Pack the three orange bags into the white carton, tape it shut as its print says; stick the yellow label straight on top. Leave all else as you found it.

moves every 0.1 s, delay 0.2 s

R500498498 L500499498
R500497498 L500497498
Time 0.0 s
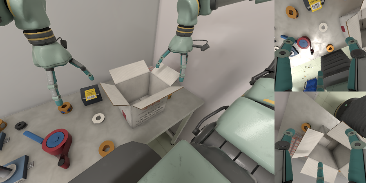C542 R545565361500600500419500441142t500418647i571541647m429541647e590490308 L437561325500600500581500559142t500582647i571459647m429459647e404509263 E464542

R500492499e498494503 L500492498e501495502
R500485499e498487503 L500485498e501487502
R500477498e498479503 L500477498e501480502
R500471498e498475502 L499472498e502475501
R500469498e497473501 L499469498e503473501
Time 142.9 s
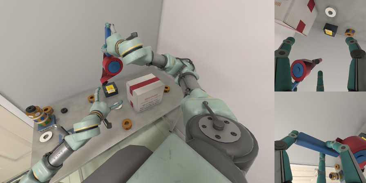C543 R465545385447514584493597479063t500428647i515517648m483518648e552567355 L457612348502540591445576467142t500582647i571459646m429459646e405613247 E459543

B525562499
B524559499
B522555499
B519550499
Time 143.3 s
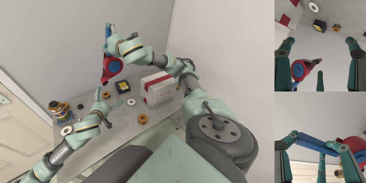C543 R466545385447514584493597479063t500428647i515517648m483518648e553567355 L457612349502540591444576467142t500582647i571459646m429459646e407613248 E459543

B517544499
B515538499
B513531499
B510524500
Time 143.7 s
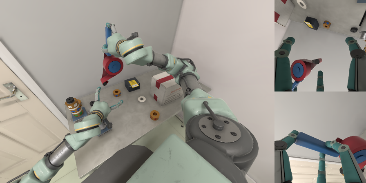C543 R466545385447514584493597479063t500428647i515517648m483518648e557567356 L458612349502540591445577467142t500582647i571459646m429459646e411613249 E459543

B506516500
B503509500
hold
hold
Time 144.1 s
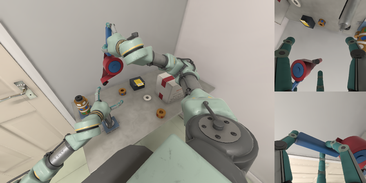C543 R466545385447514584493598479063t500428647i515517648m483518648e557567356 L458612349502540591445577467142t500582647i571459646m429459646e411613249 E459543

hold
hold
hold
hold
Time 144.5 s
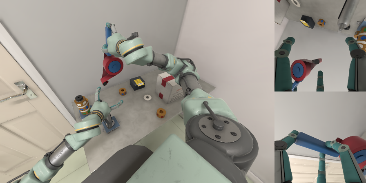C543 R466545385447514584492597479063t500428647i515517648m483518648e555567356 L457612349502541591444576467142t500582647i571459646m429459646e409613248 E459543

hold
hold
hold
hold
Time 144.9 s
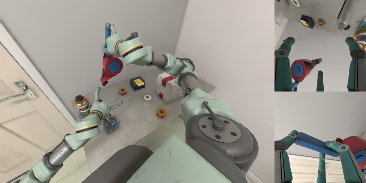C543 R466545385447514584493597479063t500428647i515517648m483518648e556567356 L457612349502541591445576467142t500582647i571459646m429459646e410613248 E459543

hold
hold
R499503497499499498500
R499510497497498495500
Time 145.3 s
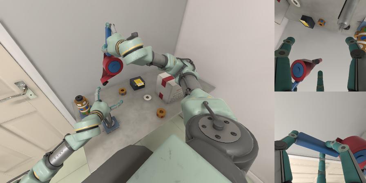C543 R466545385447514584493597479063t500428647i515517648m483518648e555567356 L457612349502541591444576467142t500582647i571459646m429459646e409613248 E459543

R498521497494495491500
R497529497491494488500
R496535497490492485500
R496538497489492484500
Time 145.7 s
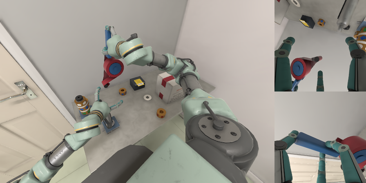C543 R465551385445522581501597474063t500428647i515517648m483518648e558567356 L457612349502541591444576467142t500582647i571459646m429459646e409613248 E459543

R496539497489491483500t500514503i468484479m532483480
R495539497488492483500
R495539497488492483500
R495539497488492483500m533482479
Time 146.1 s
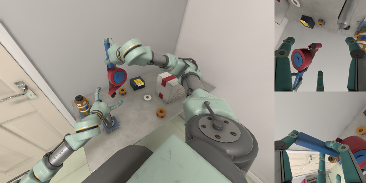C543 R463566384444544571522590462063t500428647i514517648m483518648e559567355 L457612349502541591444576467142t500582647i571459646m429459646e409613248 E459543

R495539497489491483500i468483478m533483479
R495539498489491483500
R495539498488491483500
R495540498488492483500
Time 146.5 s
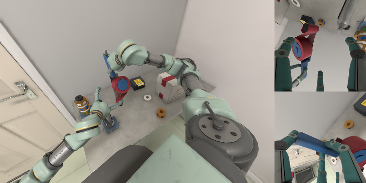C543 R462582384449564557544577454063t500428647i514517648m483518648e557568356 L457612348502541591444576467142t500582647i571459646m429459646e409613248 E459543

R495540497488492483500
R495540497489492482500
R495539497489491482500
R494539498488491482500
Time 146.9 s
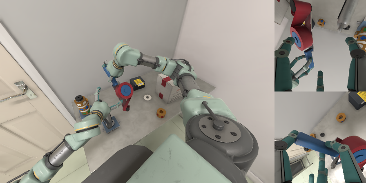C543 R460598383459581542563558449063t500428647i514517648m483518648e551570356 L457612348502541591444576467142t500582647i571459646m429459646e409613248 E459543

R494540498488492482500i467483477
R494540498488492483500m534482478
R495540498489492482500m533483479
R495540498489492482500
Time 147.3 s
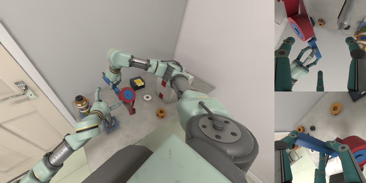C543 R458613383474593525579536450063t500427647i514517648m483517648e541572357 L457612348502541591444576467142t500582647i571459646m429459646e409613248 E459543

R494540497489492482500
R494540497488492482500
R494539498489492483500
R494537498490492484500
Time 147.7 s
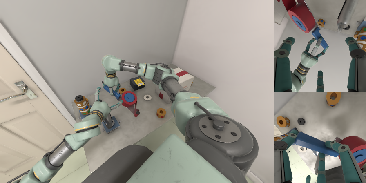C543 R457629382492599509589512455063t500427647i514516648m483517648e527576355 L457612348502541591444576467142t500582647i571459646m429459646e410613248 E459543

R495529498492493487500m534483478
R497520497494495490500
R500509498497498493500
R501502498i468484478
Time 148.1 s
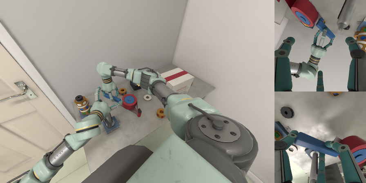C543 R456643382508600497593491464063t500427647i514516648m483517648e513580351 L457612348502541591445576467142t500582647i571459646m429459646e410613248 E459543

R501498498500500498500
hold
R500497498500500498500
hold
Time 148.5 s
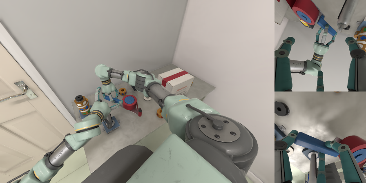C543 R456645382512599495593487465063t500427647i514516648m483517648e511580351 L457612348502541591444576467142t500582647i571459646m429459646e410613248 E459543

hold
R501504499500500497500
R501512499
R501523500
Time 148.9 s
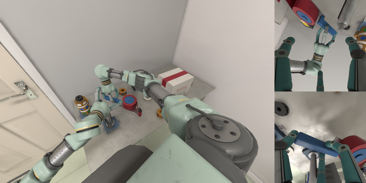C543 R456645382513599495593487465063t500427647i514516648m483517648e510580350 L457612348502541591444576467142t500582647i571459646m429459646e410613248 E459543

R501529500499499497500
R501531501
R501529500500499497500
R501525499
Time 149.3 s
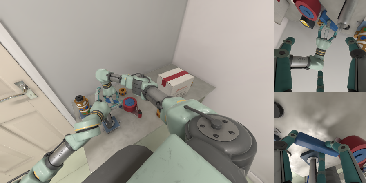C543 R456654383514599494593485465063t500427647i515516648m483517648e506583348 L457612348502541591444576467142t500582647i571459646m429459646e410613248 E459543

R501520498
R502516497
R502511497
hold
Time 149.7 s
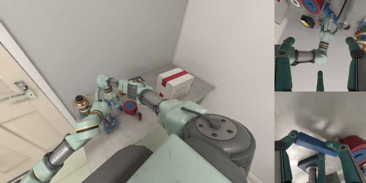C543 R456665384515599494593484466063t500427647i515516648m483517648e500588343 L457612348502541591444576467142t500582647i571459646m429459646e410613248 E459543

R501500497500500500500t500511503i474487485m527487485
R500498497t500504501i491496496m510495496
R499498497t500499500i501500500m499500500
R498498498t500498500i502501500m498501500
